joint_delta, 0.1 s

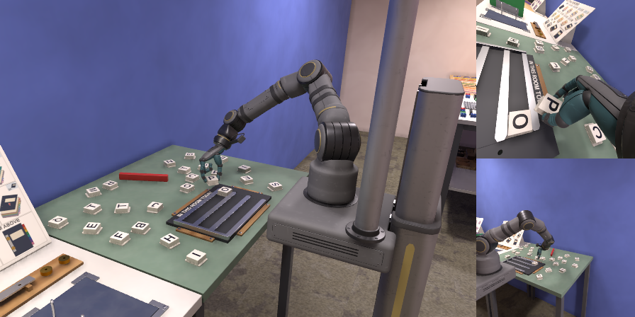R joints 62 55 50 99 3 44 -69, 468 -43 58, -24 23 -94, 69 73 0, 19, tips 12 17 104, 13 61 105, 5 37 54. Torso joints 550. Base. Camera -128 996 587, 40 -84 -35, -90 -44 3

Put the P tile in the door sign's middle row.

R526523501468405713326485t501509499i501490498m500501499 B500500500
